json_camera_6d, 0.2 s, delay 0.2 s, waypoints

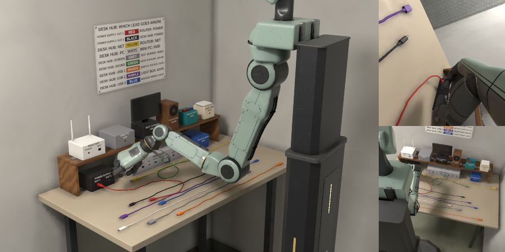R -280 211 2245, -35 63 69, -81 16 -57, 6, tips 22 38 129, 24 75 130, 8 53 90, -14 48 79. Base. Camera 1760, 0 -95 -32
{"arm": {"position": [-0.280, 0.211, 2.245], "rotation": [0.472, 0.755, -0.454, -0.807, 0.164, -0.567], "gripper": 0.006, "thumb": [0.022, 0.038, 0.129], "index": [0.024, 0.075, 0.130], "middle": [0.008, 0.053, 0.090], "ring": [-0.014, 0.048, 0.079]}, "base": [0.000, 0.000, 0.000]}

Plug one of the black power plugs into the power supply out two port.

{"arm": {"position": [-0.196, 0.195, 2.299], "rotation": [0.295, 0.784, -0.545, -0.924, 0.091, -0.370], "gripper": 0.006, "thumb": [0.022, 0.038, 0.129], "index": [0.024, 0.074, 0.130], "middle": [0.008, 0.052, 0.089], "ring": [-0.014, 0.048, 0.079]}, "base": [0.001, 0.000, 0.000]}
